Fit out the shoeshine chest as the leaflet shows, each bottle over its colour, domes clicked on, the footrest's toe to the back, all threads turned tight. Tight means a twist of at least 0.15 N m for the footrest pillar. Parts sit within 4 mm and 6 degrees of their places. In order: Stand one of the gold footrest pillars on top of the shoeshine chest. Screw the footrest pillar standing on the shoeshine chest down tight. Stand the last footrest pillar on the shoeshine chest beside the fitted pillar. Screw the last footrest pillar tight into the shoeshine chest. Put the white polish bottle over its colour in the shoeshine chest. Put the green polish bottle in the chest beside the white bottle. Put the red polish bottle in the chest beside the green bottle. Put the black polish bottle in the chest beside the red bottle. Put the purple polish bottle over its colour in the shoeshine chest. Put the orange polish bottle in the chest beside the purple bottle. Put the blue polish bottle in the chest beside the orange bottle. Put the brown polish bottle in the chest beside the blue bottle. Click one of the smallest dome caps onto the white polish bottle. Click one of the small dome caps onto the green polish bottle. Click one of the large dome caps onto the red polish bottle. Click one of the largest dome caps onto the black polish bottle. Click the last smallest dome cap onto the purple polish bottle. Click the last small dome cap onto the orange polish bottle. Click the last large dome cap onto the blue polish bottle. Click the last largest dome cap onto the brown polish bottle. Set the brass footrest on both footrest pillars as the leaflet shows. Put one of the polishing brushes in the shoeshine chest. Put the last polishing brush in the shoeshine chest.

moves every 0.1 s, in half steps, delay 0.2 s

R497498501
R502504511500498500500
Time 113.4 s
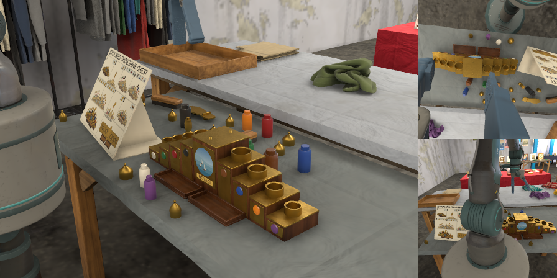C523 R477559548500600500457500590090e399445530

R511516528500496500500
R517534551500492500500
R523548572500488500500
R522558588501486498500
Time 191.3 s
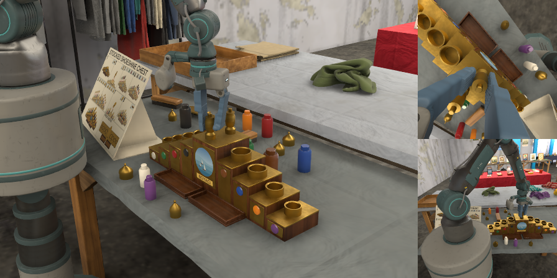C523 R492612540500600500419500559024e438470553

R508502505501622498500
R510502504501622498500
R509502501501620498500
R508502498501620498500
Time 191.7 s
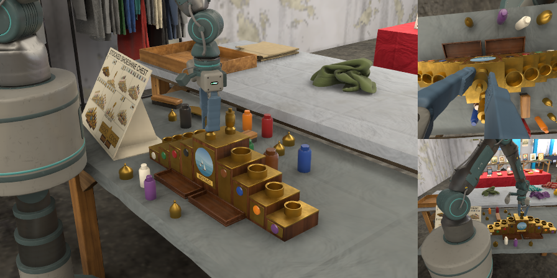C523 R494612541500600499495500600024e439471554

R508502495499622497500
R507502493499622497500
R504502490499620497500
R502502489498620499500
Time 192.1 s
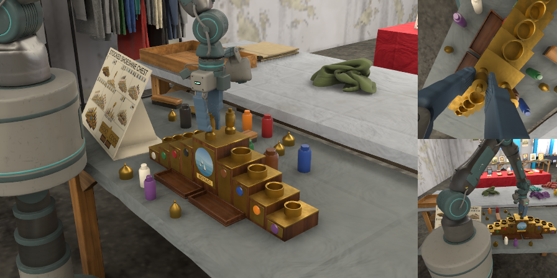C523 R496612540500600500574501567024e440472553

R499502490498622499500
R498502489498622499500
R493502488498620499500
R492502490498620499500
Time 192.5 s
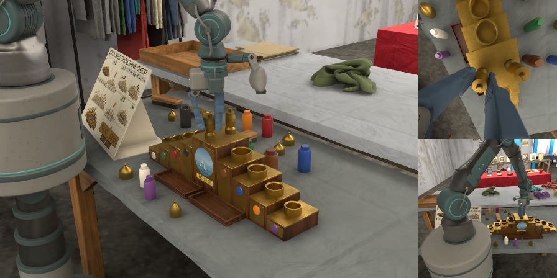C523 R497612537499600500599501485024e441473552

R489502491497622501500
R487502494497622501500
R486502496499622502500
R487502499499614502500
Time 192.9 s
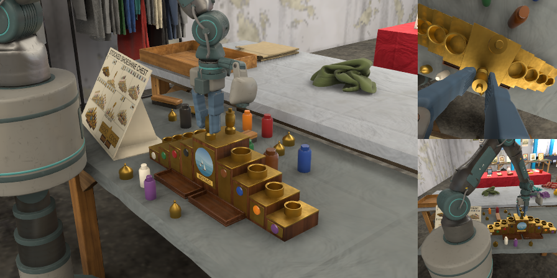C523 R495612535500600500551501414024e440472550

R490502501499572502500
R494502501
R497502501499504502500
hold
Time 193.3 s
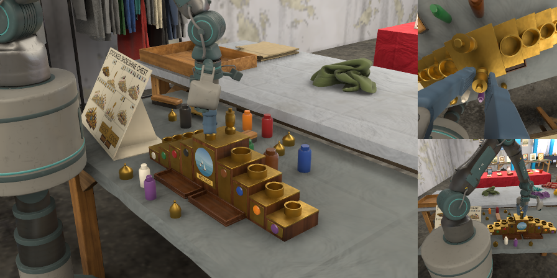C523 R494612535500600501500501400024e439472550

hold
R497502501500500500511
hold
hold
hold
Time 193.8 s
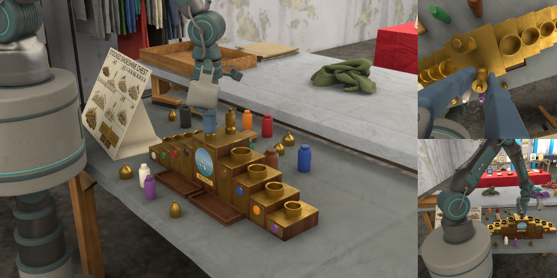C523 R494612534500600501499501400034e439472550

R497496501500490500500
R503494499500450500500
R510492499500406500500
R512494503498384499500
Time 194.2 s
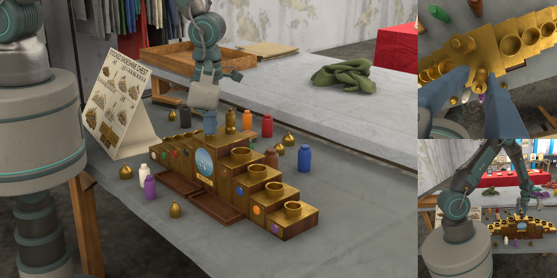C523 R494612534500600501506501400035e439472550

R512496508498380499500
R509496513500380500500
R505496515500380500500
R502498515500380500500
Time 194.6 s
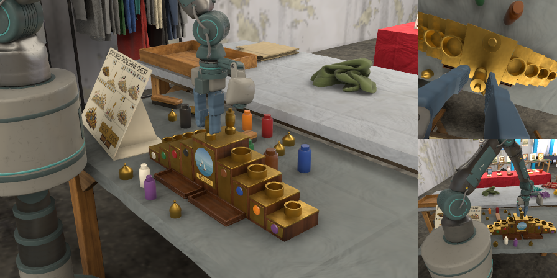C523 R497612535499600499578500438035e441473551

R499498516501378498500
R496498517501378498500
R492496516500380500500
R488496516500380500500
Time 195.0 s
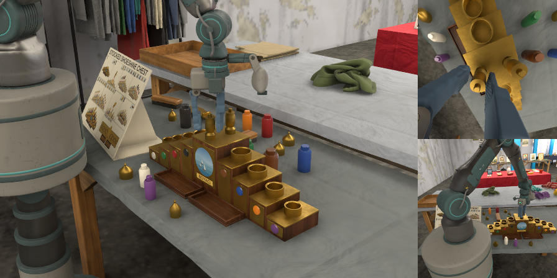C523 R498612538500600499598500522035e441472553

R485496512500380500500
R483498508502380501500
R482498505502380501500
R482496503500380500500
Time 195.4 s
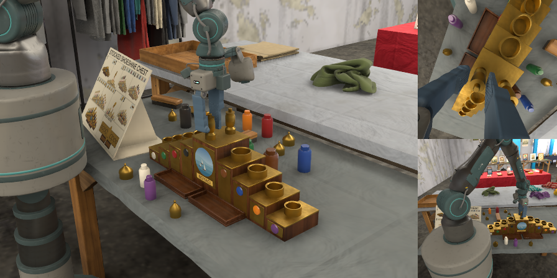C523 R496612541501600499545500589035e440471554

R481496500500380500500
R482498495500380500500
R484498492500380500500
R486498489500380500500
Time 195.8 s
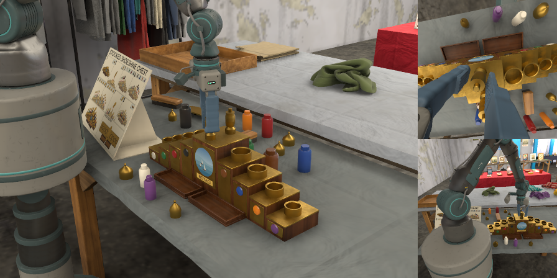C523 R492611541501600500460500591035e438470554

R488496485499380502500
R491498485499380502500
R495498485500378500500
R501498484500378500500
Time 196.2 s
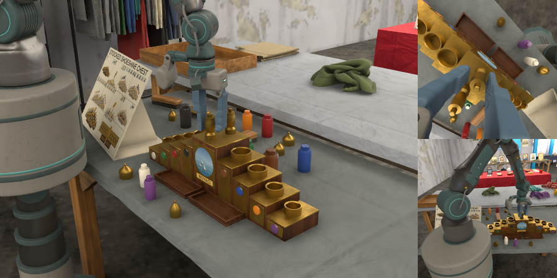C523 R490611539500600501404500527035e437469552

R502496485498380499500
R508498491498380499500
R510498495500388500464
R508498498500428500500
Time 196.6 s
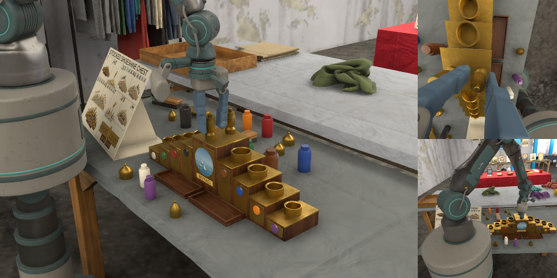C523 R491612535500600501418500442035e438470550

hold
hold
R496496502498510499500
R494498506498550499500
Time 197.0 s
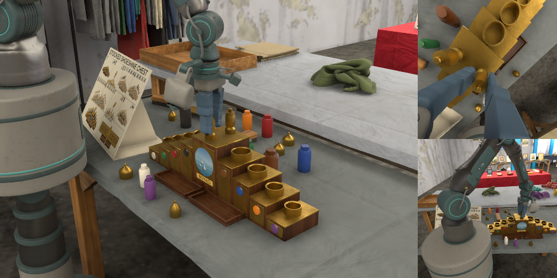C523 R492612535499600501450500413025e439471550

R490498508501594498500
R491500511500616500500
R492502512500620500500
R496502514500620500500
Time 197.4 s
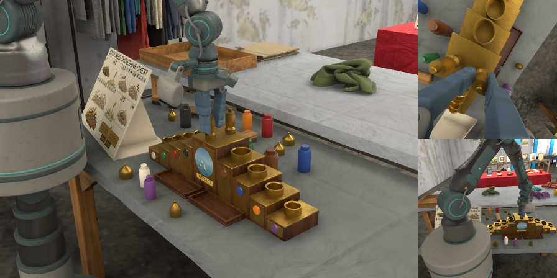C523 R491612536500600500417500444025e438470551

R499502513500620500500
R500502514501620498500
R503502514503622499500
R507502512503622499500
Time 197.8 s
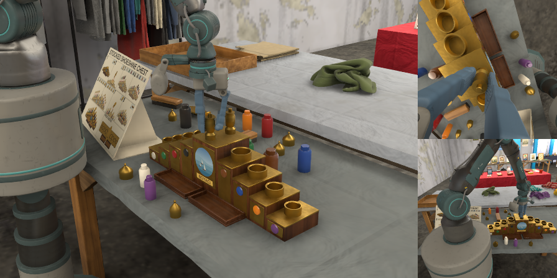C523 R491612538500600499404500529024e438470553

R508502510501620498500
R510502506501620498500
R510502504501620498500
R509502501501620498500
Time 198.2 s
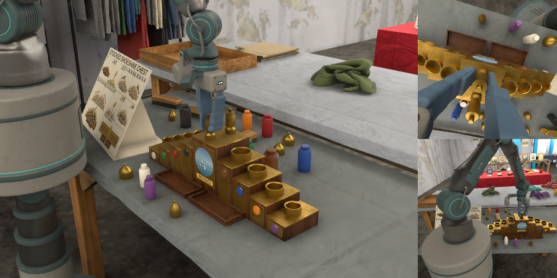C523 R493612540500600499462501593024e439471554

R511502498501620498500
R508502495499620497500
R507502493499622497500
R505502492499622497500
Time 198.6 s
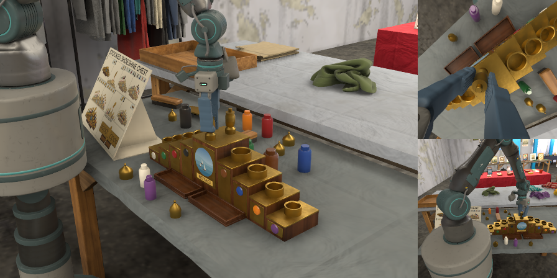C523 R495612540499600500548501588024e440472553

R502502489498620499500
R500502488498620499500
R496502488498622499500
R493502488498622499500
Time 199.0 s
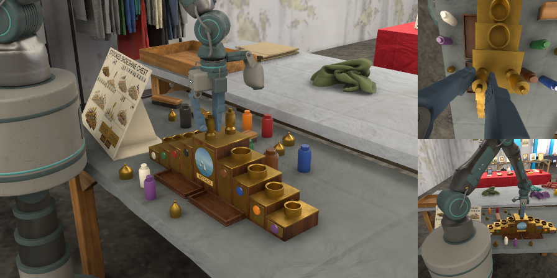C523 R497612538499600500598501519024e441473552

R490502489498620499500
R489502491498620499500
R487502491497622501500
R484502495499622502500
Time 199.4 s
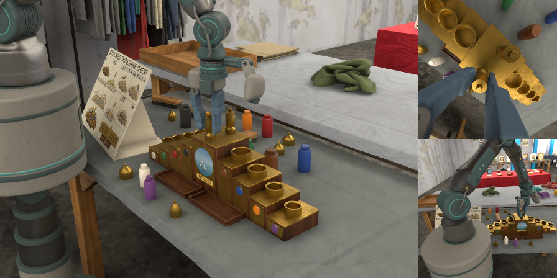C523 R496612536500600500577501436024e440473550

R485502498499612502500
R488502500499570502500
R494502501499528502500
hold
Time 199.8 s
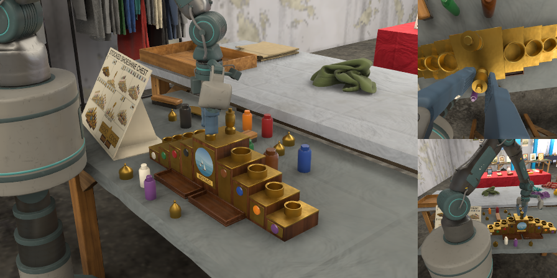C523 R494612535500600501505501400024e439472550

hold
R497502501500498500511
hold
hold
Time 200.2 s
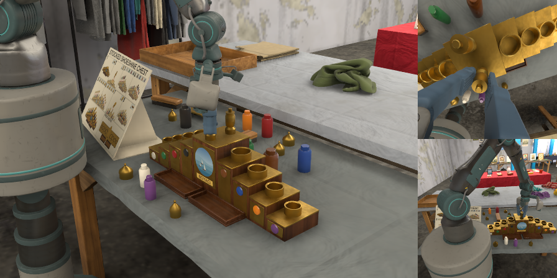C523 R494612535500600501499501400024e439472550

hold
R496498502500492500500
R503494499500450500500
R510492499498406499500
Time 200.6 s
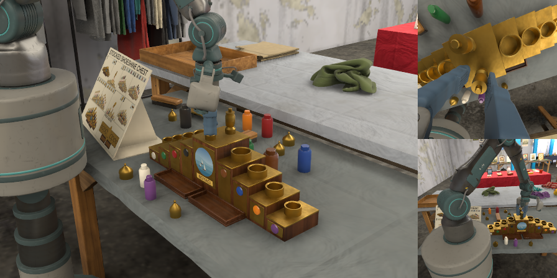C523 R494613534500600501501501400036e440472550

R513492501498384499500
R512496508500382500500
R509496513500380500500
R505498515500380500500
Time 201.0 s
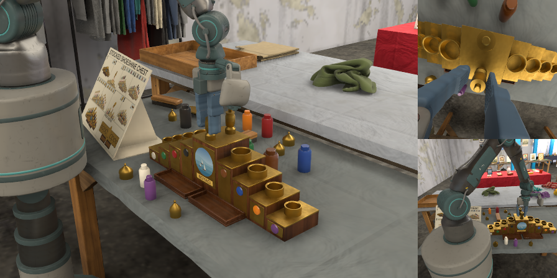C523 R497612535499600500570500429036e440473550

R502496515500380500500
R499496516500382500500
R496496517501382498500
R492498516501380498500
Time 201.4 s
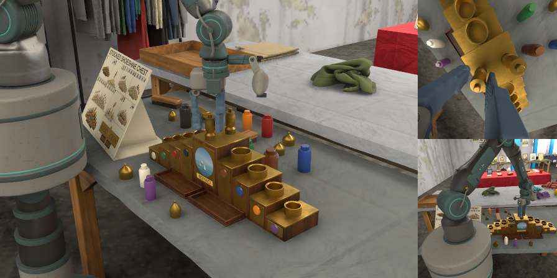C523 R498612538499600499600501509036e441473553

R488498516500380500500
R485498512500382500500
R482498505502382501500
R482496498502388501464
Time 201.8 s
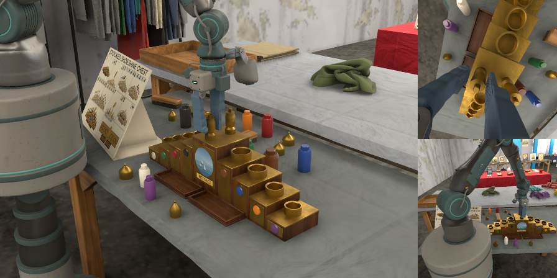C523 R496612541501600499557500582036e440471554

R489496498500428500500
hold
hold
R497498501500510500500
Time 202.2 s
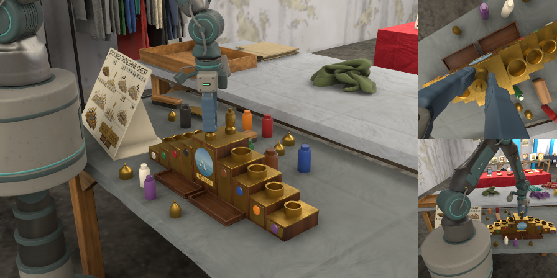C523 R494612541501600500506500600025e439471554

R501498498500550500500
R507500497500592500500
R508502495500614500500
R506504494500620500500
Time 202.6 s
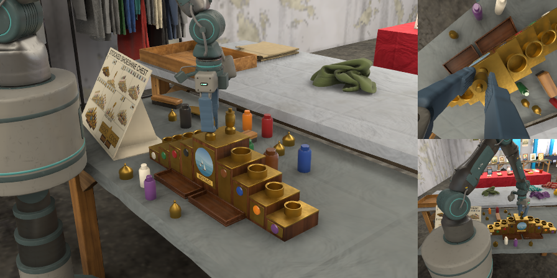C523 R495612540501600500540500592025e440471553

R504504490500620500500
R502504489500620500500
R498504489500620500500
R496504488500620500500
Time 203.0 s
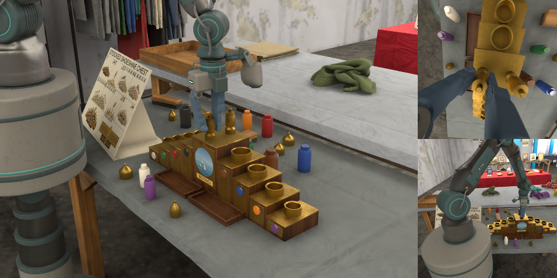C523 R497612538500600500596500528025e441472552

R493504488500620500500
R492502490500620500500
R488502490498620499500
R484502492497624501500
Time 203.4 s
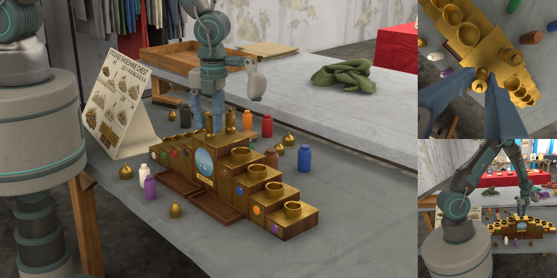C523 R497612536500600500583500445025e441473551

R483502494499622502500
R482500498500614500500
R486500500500572500500
R489500502499530502500
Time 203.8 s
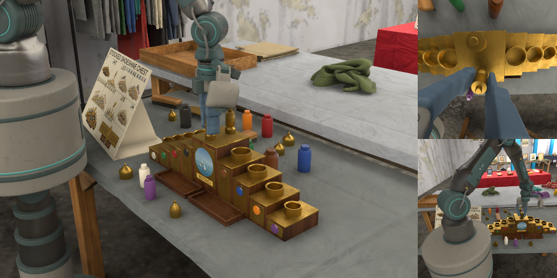C523 R495612534500600500513500401025e440472550

hold
hold
R494500501500500500512
hold
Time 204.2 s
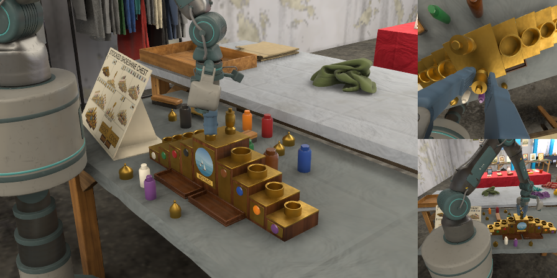C523 R494612534499600500500500400024e440472550

hold
hold
hold
R498494499
R498484496
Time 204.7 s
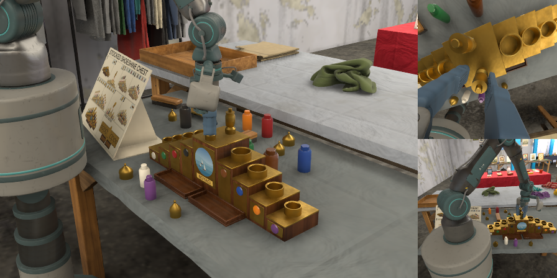C523 R494613534499600500500500400037e440472550

R498456496
R494428501501498498500
R479414508504486498500
R461422513508470495510
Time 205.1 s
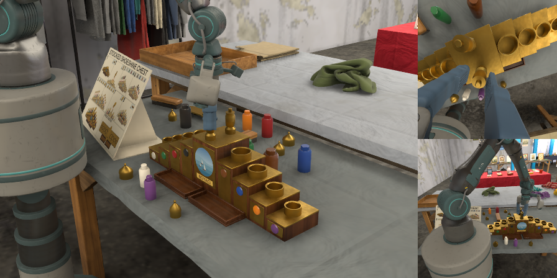C523 R494605534500600501500501400037e435467551

R443464518513456491500
R432508521516446489500
R429538521515444488500
R434544522513448487500
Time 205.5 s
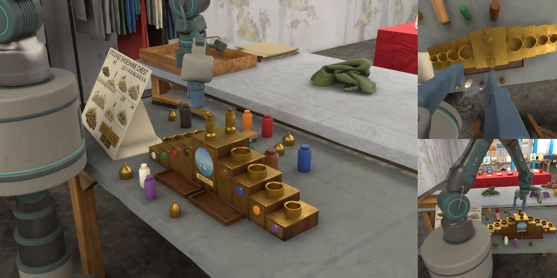C523 R483597538504599509529507405047e425459551

R438546522511452486500
R443546518511456486500
R447546516509460487500
R453544515507464485500
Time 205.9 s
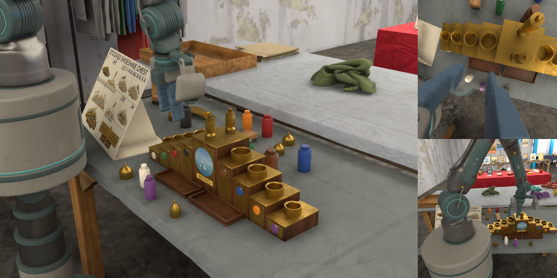C523 R471607542509598520562510422047e425460546

R454546516507466485500
R455548514507468485500
R459550512507468485500
R462552511504470486500
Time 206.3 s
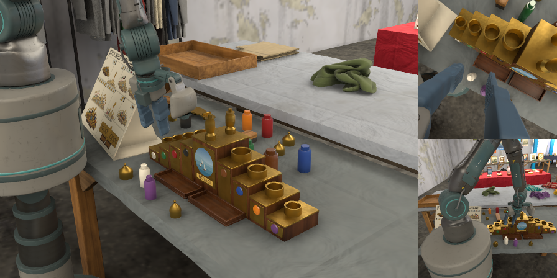C523 R461617545512595527580507440047e428465540

R469554511503476488500
R475554510504482490500
R482548505503488492500
R489540502500494496500
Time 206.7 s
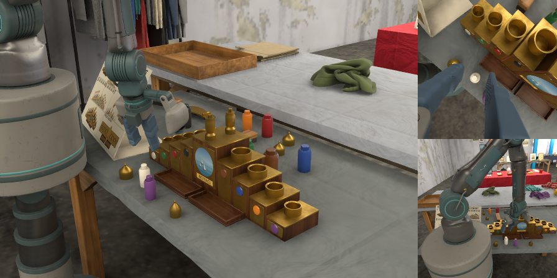C523 R455629547515593533590502455047e435475532

R493522503
R496506502500498500500
hold
hold
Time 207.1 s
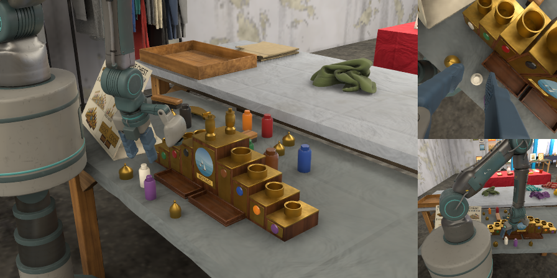C523 R453635548515593534591500458047e438480529

R496520500
R493542500502500501500
R493552500
R494548501
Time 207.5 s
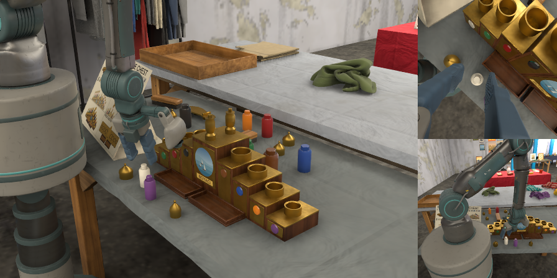C523 R453639547515593534591501459047e441485527

R493534503
R493518503
hold
hold
